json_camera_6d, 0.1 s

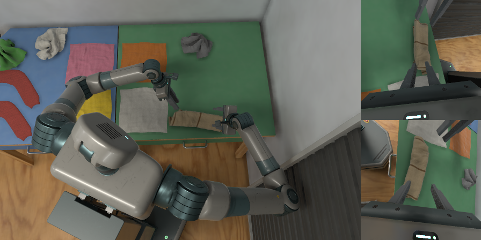R 172 -13 1535, -33 -9 94, 5 -100 -7, 70. L -20 -78 1535, 39 54 75, -4 82 -57, 30. Base. Camera 2357, 1 -34 -94
{"right": {"position": [0.172, -0.013, 1.535], "rotation": [-0.942, -0.021, -0.335, 0.048, -0.996, -0.074], "gripper": 0.070}, "left": {"position": [-0.020, -0.078, 1.535], "rotation": [0.919, -0.193, -0.345, -0.041, 0.822, -0.568], "gripper": 0.030}, "base": [0.000, 0.000, 0.000]}

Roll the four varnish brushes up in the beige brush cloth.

{"right": {"position": [0.175, -0.016, 1.533], "rotation": [-0.941, -0.044, -0.334, 0.057, -0.998, -0.030], "gripper": 0.065}, "left": {"position": [-0.003, -0.066, 1.541], "rotation": [0.919, -0.166, -0.358, -0.050, 0.852, -0.522], "gripper": 0.053}, "base": [0.000, 0.000, 0.000]}
